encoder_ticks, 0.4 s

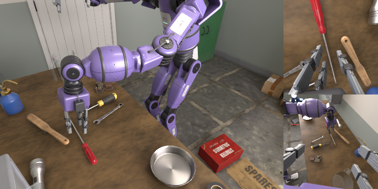R joints 70 65 -15 113 -83 76 -2, 563 -83 401, 35 69 -63, 88 -48 -4, 128. L joints 76 42 -36 49 -123 84 -75, 752 286 58, 16 0 -99, 99 1 16, 36. Torso joints 500. Camera 844 865 612, -46 -65 -60, -82 57 0
2840,2790,1880,3331,1104,2909,2027,128,2914,2530,1634,2610,652,3007,1191,36,500

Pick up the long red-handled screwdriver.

2840,2790,1880,3331,1104,2909,2026,128,2902,2524,1629,2593,651,2982,1180,22,500
